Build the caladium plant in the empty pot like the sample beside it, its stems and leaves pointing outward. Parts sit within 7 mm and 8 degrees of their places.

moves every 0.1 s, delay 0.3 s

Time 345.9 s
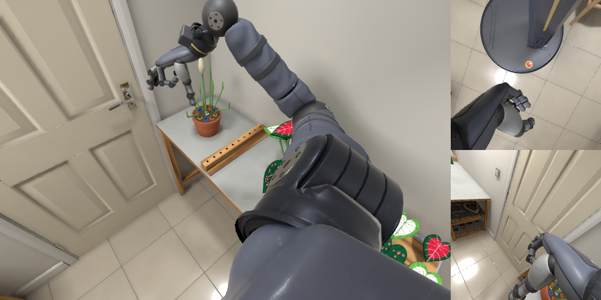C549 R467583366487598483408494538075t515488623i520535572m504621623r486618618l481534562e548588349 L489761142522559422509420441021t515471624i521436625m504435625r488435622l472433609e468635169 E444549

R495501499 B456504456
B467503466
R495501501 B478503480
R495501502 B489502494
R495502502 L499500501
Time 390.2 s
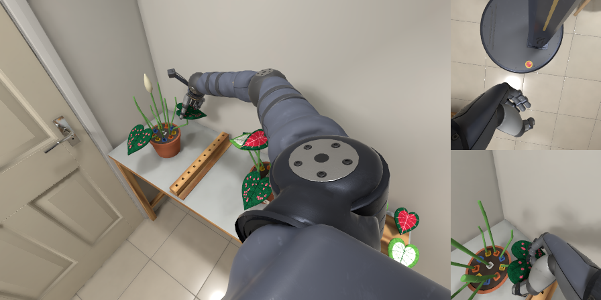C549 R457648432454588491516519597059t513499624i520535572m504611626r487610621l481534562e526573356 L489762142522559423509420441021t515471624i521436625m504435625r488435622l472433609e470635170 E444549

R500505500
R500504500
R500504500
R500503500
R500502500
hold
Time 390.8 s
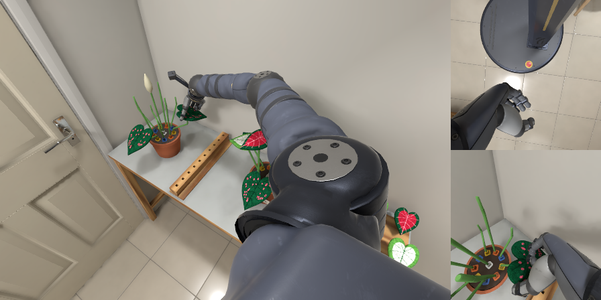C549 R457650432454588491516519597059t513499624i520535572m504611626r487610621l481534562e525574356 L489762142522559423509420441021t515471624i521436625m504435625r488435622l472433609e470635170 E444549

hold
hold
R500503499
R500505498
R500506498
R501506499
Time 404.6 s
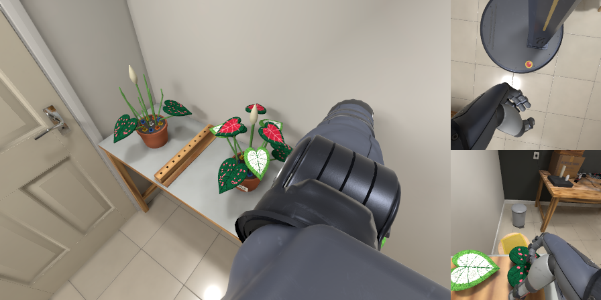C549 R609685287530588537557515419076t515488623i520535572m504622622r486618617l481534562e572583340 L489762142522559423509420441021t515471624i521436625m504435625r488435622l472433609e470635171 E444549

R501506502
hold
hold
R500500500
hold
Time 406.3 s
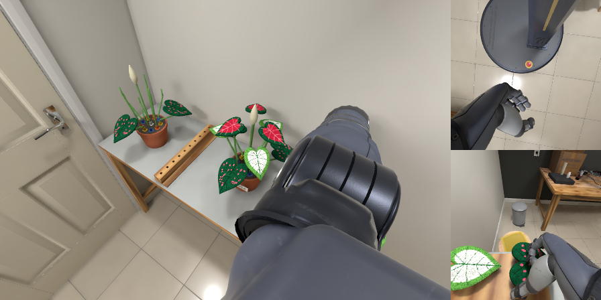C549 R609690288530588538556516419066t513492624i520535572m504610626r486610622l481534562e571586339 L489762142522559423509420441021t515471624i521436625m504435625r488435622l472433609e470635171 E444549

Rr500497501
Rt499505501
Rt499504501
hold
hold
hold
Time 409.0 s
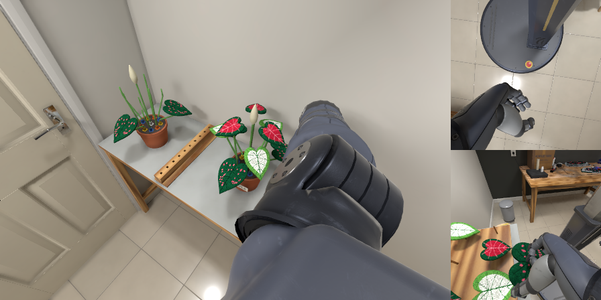C549 R554678292541583537542519411062t513495624i520535572m504608627r487608622l481534562e558587346 L490762142522559423509420441021t515471624i521436625m504435625r488435622l472433609e470635170 E444549

R448483518498517500500
R449481520498517500500
R451478523498518500500
R454476525497519501500
R457474527497520502500
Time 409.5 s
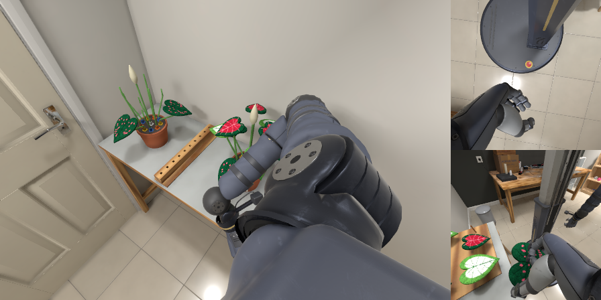C549 R525670300551584520513515402062t513495624i520535572m504608627r487608622l481534562e550585349 L489762142522559423509420441021t515471624i521436625m504435625r488435622l472433609e470635170 E444549

R460472529497520502500
R463469532497520503500e500484505
R467467533497520504500e503482505
R472464534497520504500
R477462534497519503500
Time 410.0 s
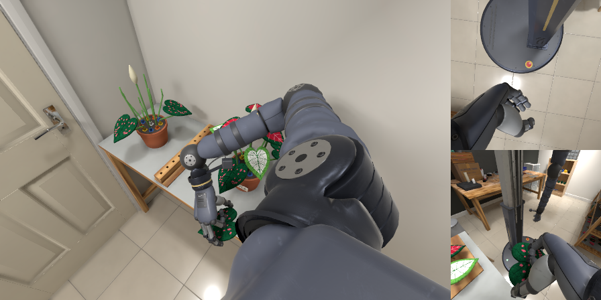C549 R501656314552586495476509403062t513495624i520535572m504608627r487608622l481534562e548580352 L489762142522559423509420441021t515471624i521436625m504435625r488435622l472433609e470635170 E444549

R484459530498515503500
R490459523499511503500
R495467514500506501500
R498477506500502500500
R499488501
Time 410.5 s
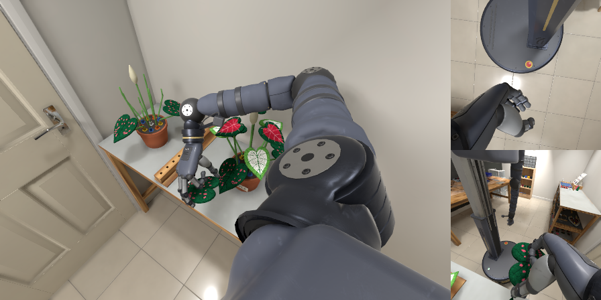C549 R487635331540588475445502416062t513495624i520535572m504608627r487608622l481534562e551571353 L489762142522559423509420441021t515471624i521436625m504435625r488435622l472433609e470635170 E444549

hold
hold
hold
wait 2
B504500500
B511500500
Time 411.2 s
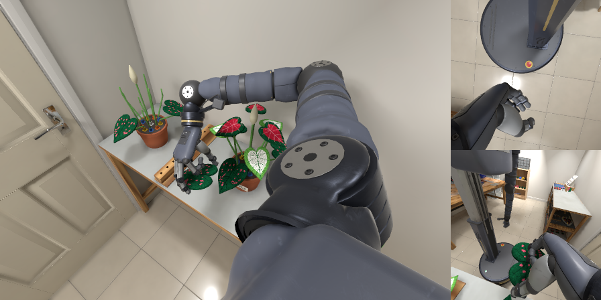C549 R486626333539588474442501418062t513495624i520535572m504608627r487608622l481534562e554567354 L489762142522559423509420441021t515471624i521436625m504435625r488435622l472433609e470635170 E444549

B519500500
B526500499
B533500499
B541500499
B547500499
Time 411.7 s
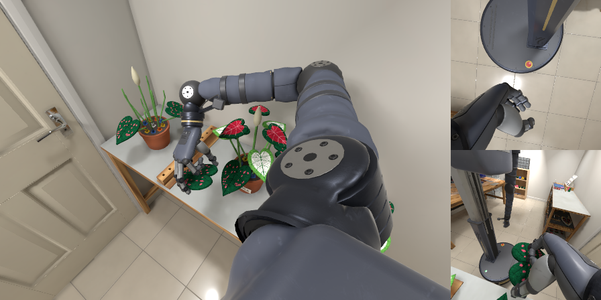C548 R486626333539588474442501418062t513495624i520535572m504608627r487608622l481534562e554567353 L489762142522560423509420441021t515471624i521436625m504435625r488435622l472433609e470635170 E444549

B552500499
B557500499
B562500499
B565500499
B568500500
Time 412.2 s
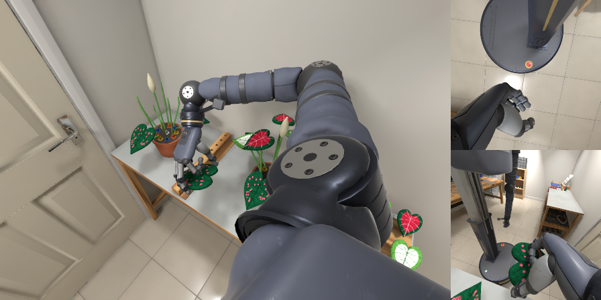C548 R486626333539588474442501418062t513495624i520535572m504608627r487608622l481534562e556567352 L489762142522559423509420441021t515471624i521436625m504435625r488435622l472433609e472635169 E444549

B570500500
B571500499
B571500499
B570500499
B568500499
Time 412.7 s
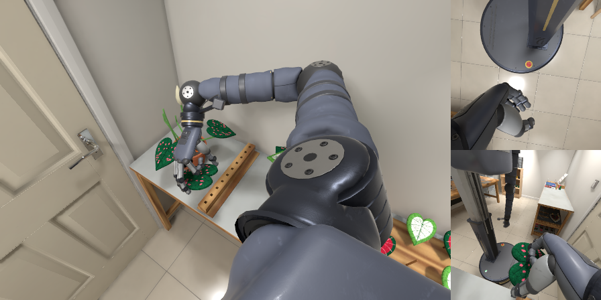C549 R486626333539588474442501418062t513495624i520535572m504608627r487608622l481534562e557567351 L489762142522559423509420441021t515471624i521436625m504435625r488435622l472433609e473635168 E444549

B566500499
B563500499
B559500499
B554500499
B549500500
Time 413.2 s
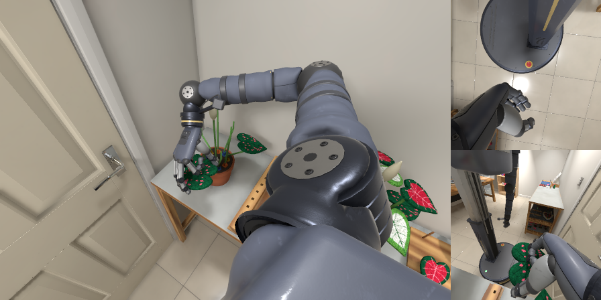C549 R486626333539588474442501418062t513495624i520535572m504608627r487608622l481534562e557567351 L490762142522559423509420441021t515471624i521436625m504435625r488435622l472433609e473635168 E444549

B543500500
B536500500
B529500500
B522500500
B514500500
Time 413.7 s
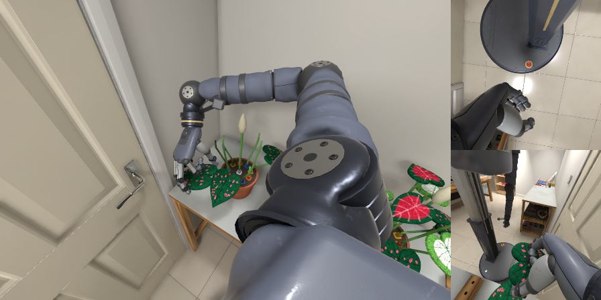C549 R487626333539588474442501418062t513495624i520535572m504608627r487608622l481534562e554567353 L490762142522559423509420441021t515471624i521436625m504435625r488435622l472433609e471635169 E444549

B506500500
hold
hold
hold
hold
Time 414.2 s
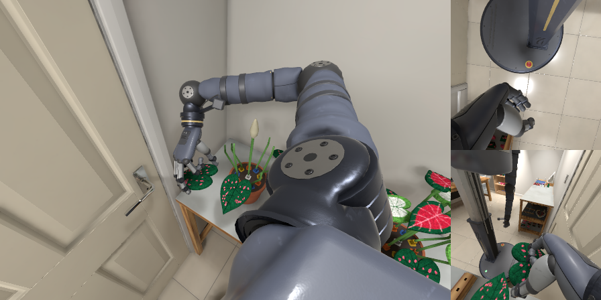C549 R487626333539588474442501418062t513495624i520535572m504608627r487608622l481534562e554567353 L490762142522559422509420441021t515471624i521436625m504435625r488435622l472433609e471635169 E444549

hold
R500500510
R502499521500501500500
R504500533501505499500
R506503544502509498500
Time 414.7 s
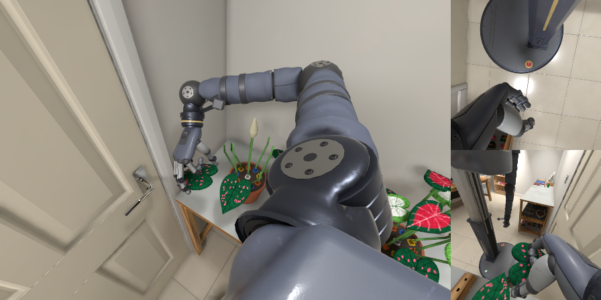C549 R486626333539588474442501418062t513495624i520535572m504608627r487608622l481534562e554567353 L490762142522559423509420441021t515471624i521436625m504435625r488435622l472433609e470635170 E444549

R509504550503514497500
R513504552504518497500
R517504551504521497500
R520503550504521497500
R522501549504520497500
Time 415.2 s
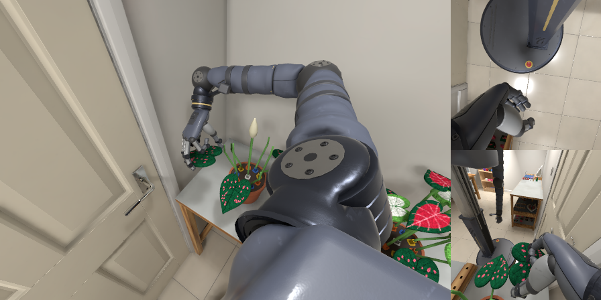C549 R490627355537588470429506429062t513495624i520535572m504608627r487608622l481534562e553567354 L490762142522559423509420441021t515471624i521436625m504435625r488435622l472433609e470635170 E444549

R523501548504519496500
R524502546504519496500
R523504542504517497500
R517511529503510498500e491502503
R509518514501503499500
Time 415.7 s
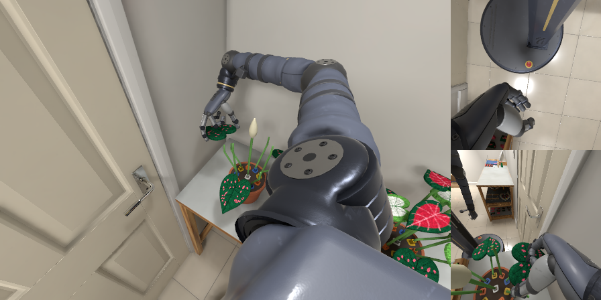C549 R501629382529588462409514462062t513495624i520535572m504608627r487608622l481534562e555566353 L489762142522559423509420441021t515471624i521436625m504435625r488435622l472433609e470635170 E444549

R503519505
R500516501
R499509500501500499500
hold
hold
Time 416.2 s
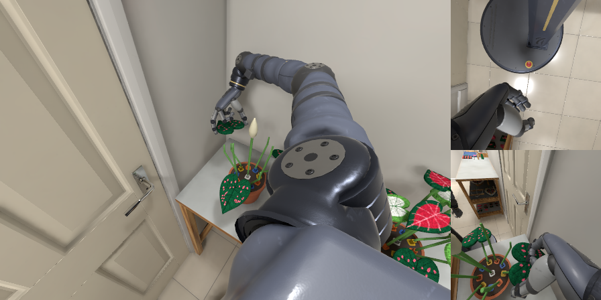C549 R507636393526588461405517475062t513495624i520535572m504608627r487608622l481534562e551569354 L489762142522559423509420441021t515471624i521436625m504435625r488435622l472433609e470635170 E444549

hold
R501507500500499501500
R502515501500498501500
R502519501500497501500
R501518500
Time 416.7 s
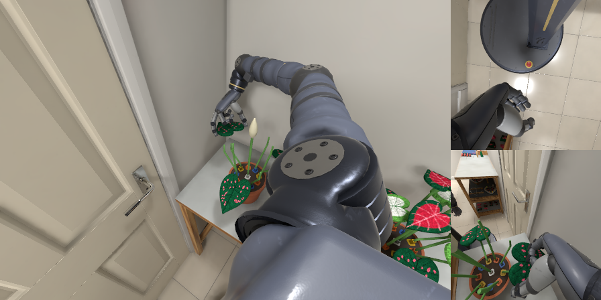C549 R507638393527588462405518475062t513495624i520535572m504608627r487608622l481534562e550570354 L489762142522559423509420441021t515471624i521436625m504435625r488435622l472433609e470635170 E444549

R501515500500499500500
R501512499500499500500
R500507499
hold
hold
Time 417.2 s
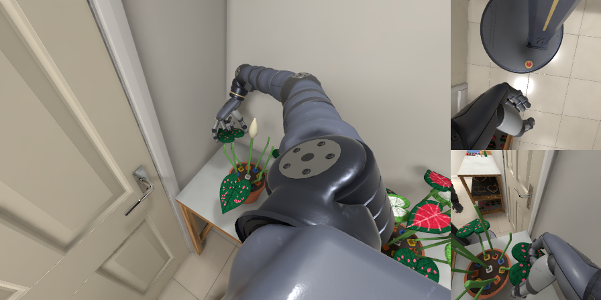C549 R508647393527589462406517471062t513495624i520535572m504608627r487608622l481534562e545574354 L489762142522559423509420441021t515471624i521436625m504435625r488435622l472433609e470635170 E444549

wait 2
R500501500
R500504500
R500505500
R500504501
R500504500
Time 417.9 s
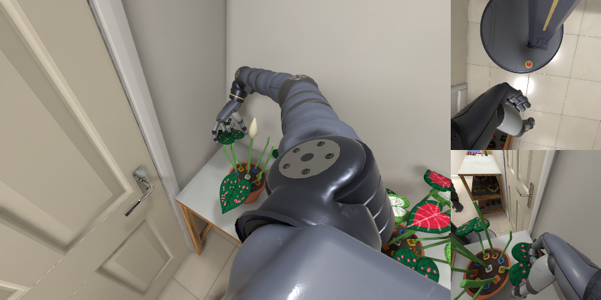C549 R508649393527589463406517471062t513495624i520535572m504608627r487608622l481534562e544576354 L489762142522559423509420441021t515471624i521436625m504435625r488435622l472433609e470635170 E444549

R500503500
hold
R500500500
hold
hold
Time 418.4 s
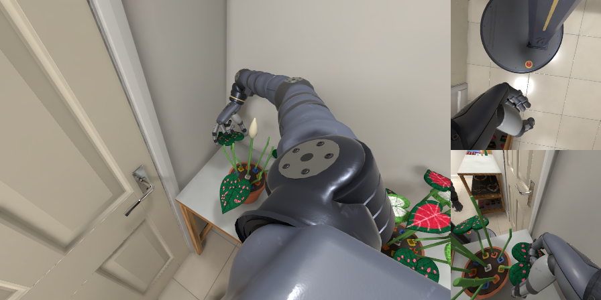C549 R508651393527589463406517471062t513495624i520535572m504608627r487608622l481534562e542577354 L489762142522559423509420441021t515471624i521436625m504435625r488435622l472433609e470635170 E444549

R500503499
R500506499
R500507500
R500507500
R500506499
R500505500
hold
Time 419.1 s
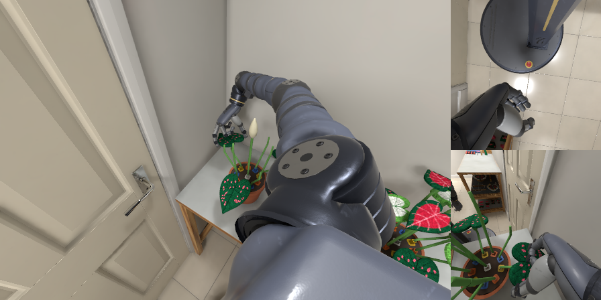C549 R508653393527589463406517471062t513495624i520535572m504608627r487608622l481534562e541578354 L489762142522559423509420441021t515471624i521436625m504435625r488435622l472433609e470635170 E444549

hold
hold
Rt504501501m500505499r499504498
Rt503501501
Rt503501501r498504498
Rt502499500m500505499r499504498
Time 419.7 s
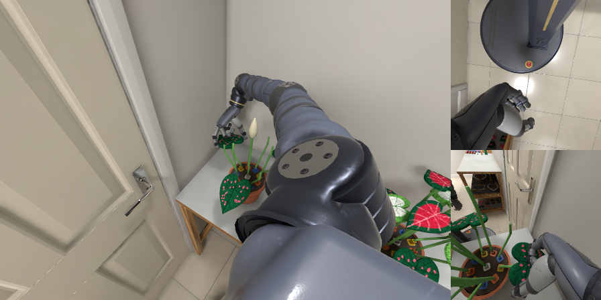C549 R508655393527589463406517471062t513495624i520535572m504608627r487608622l481534562e539580354 L489762142522559423509420441021t515471624i521436625m504435625r488435622l472433609e470635170 E444549

Rt500495499m500505499r500504498
Rt499494499m500505499
Rt498494498m500505498r501502499
Rt499496499r501502499
Rr500502499
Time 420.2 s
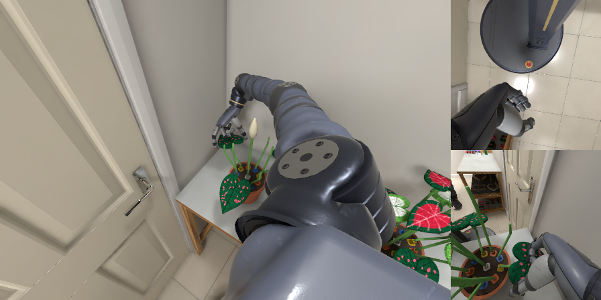C549 R508655393527589463406517471067t517494625i520535572m504616625r485615619l481534562e539580354 L489762142522559423509420441021t515471624i521436625m504435625r488435622l472433609e470635170 E444549

Rt500499500m500503499r500502499
Rm500502499r500502499
hold
R500499500m500501499r500503499
R498494502
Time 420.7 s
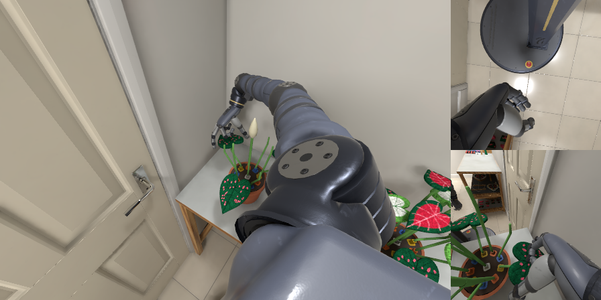C549 R508655393527589463406517471077t515487623i520535572m504622623r486618617l481534562e539580354 L489762142522559423509420441021t515471624i521436625m504435625r488435622l472433609e470635170 E444549

R497488504
R496480505
R496473504
R497465501501500499500
R496462497502501498500
R491472488505501495500e528476499
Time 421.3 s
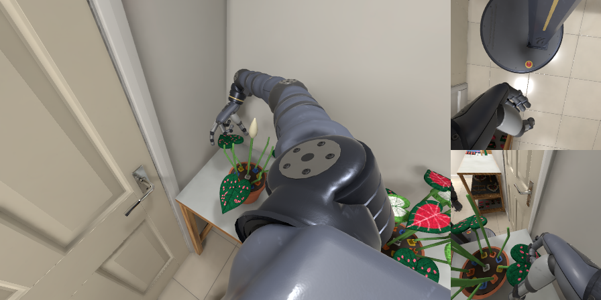C549 R507650395527589463406517471077t515487623i520535572m504623622r486621616l481534562e539578354 L489762142522559423509420441021t515471624i521436625m504435625r488435622l472433609e470635170 E444549

R483485479509501491500
R476498471511502487500
R472504466512503486500
R470505462511503488500
R471501459510504490500
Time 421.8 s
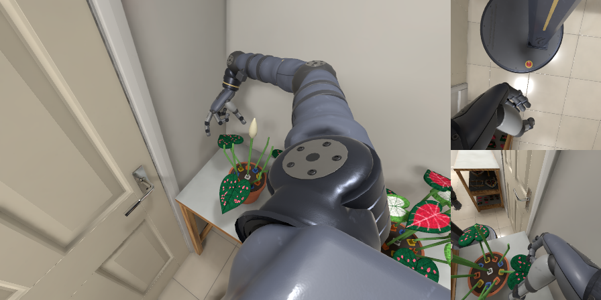C549 R502635391534589470407527474077t515487623i520535572m504623622r486621616l481534562e552567354 L489762142522559423509420441021t515471624i521436625m504435625r488435622l472433609e470635170 E444549

R474493458507504494500
R477485457503504498500
R479481457501504500500
R480480458500504501500
R481480458500504501500
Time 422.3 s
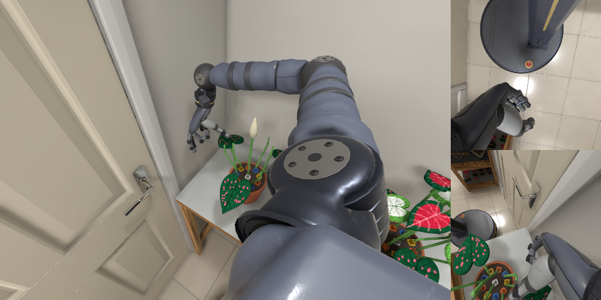C549 R490636373551585484414549486077t515487623i520535572m504623622r486621616l481534562e555564354 L490762142522559423509420441021t515471624i521436625m504435625r488435622l472433609e471635170 E444549

R482480458500504501500e496496502
R484481461500503501500e493496503
R485484465500502501500
R489488474500502501500
R493491483500502500500
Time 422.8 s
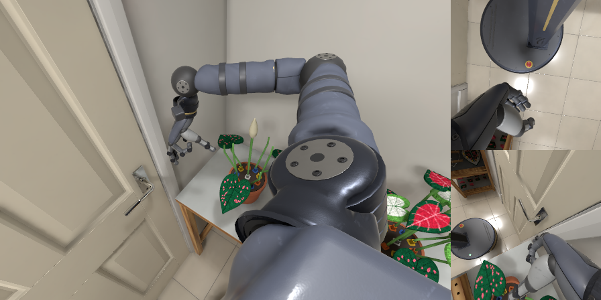C549 R479626350549585482413549493077t515487623i520535572m504623622r486621616l481534562e554563354 L489762142522559423509420441021t515471624i521436625m504435625r488435622l472433609e470635170 E444549

R497495492
R499499498
hold
hold
Rt500507501i500501515m503476503r501474506l498505498
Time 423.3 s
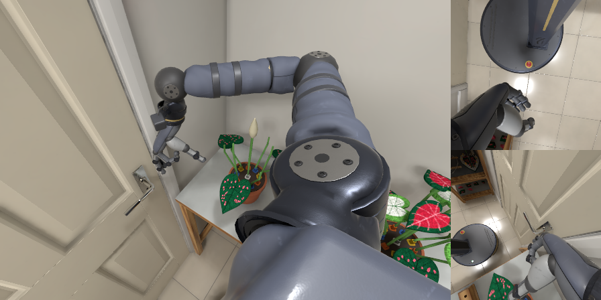C548 R473619335547586481412548497077t515487623i520535572m504623622r486621616l481534562e550563355 L489762142522559423509420441021t515471624i521436625m504435625r488435622l472433609e470635170 E444549

Rt500501500i501518544m503483503r502432490
Ri503553552r504423455
Ri503562536r504450445
Ri502549510
Rt500499500i501523498
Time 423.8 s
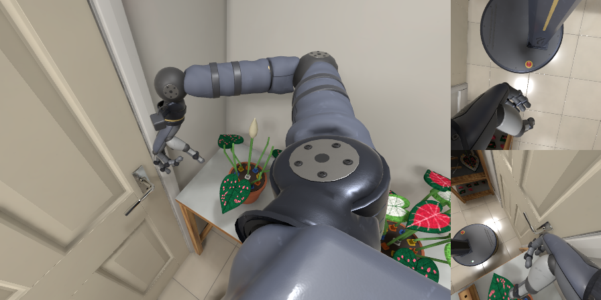C549 R472619335547586481412548497068t516491623i520541604m506606625r487571617l479538560e550563355 L489762142522559423509420441021t515471624i521436625m504435625r488435622l472433609e470635170 E444549

Ri501511497r500500498
Rr500500499
hold
hold
hold
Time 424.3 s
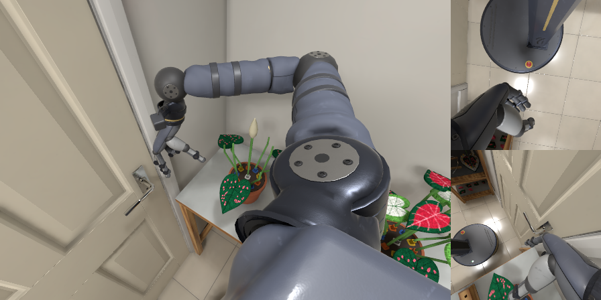C549 R472619335547586481412548497096t515488623i524603625m506606625r490540567l479539560e550563355 L489762142522559423509420441021t515471624i521436625m504435625r488435622l472433609e470635170 E444549

B498500500
B492500500
B484500500
B476500500
B468500500
B460500501
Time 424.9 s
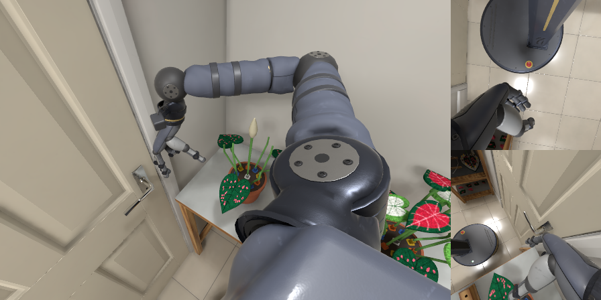C549 R473619335548586481412548497096t515488623i524606624m506606625r490540566l479539560e551563355 L490762142522559423509420441021t515471624i521436625m504435625r488435622l472433609e471635170 E444549

B453500501
B447500501
B442500501
B438500501
B434500501
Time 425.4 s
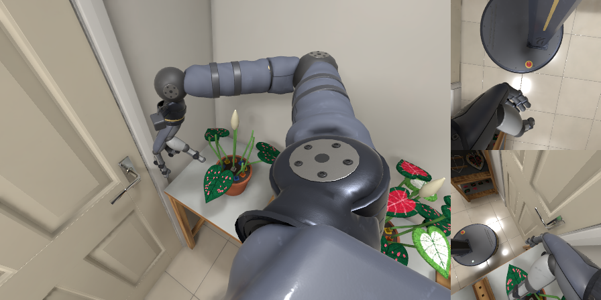C549 R473619335547586481412548497096t515488623i524606624m506606625r490540566l479539560e550563355 L490762142522559423509420441021t515471624i521436625m504435625r488435622l472433609e471635170 E444549

B432500501
B430500502
B430500502
B430500501
B432500501
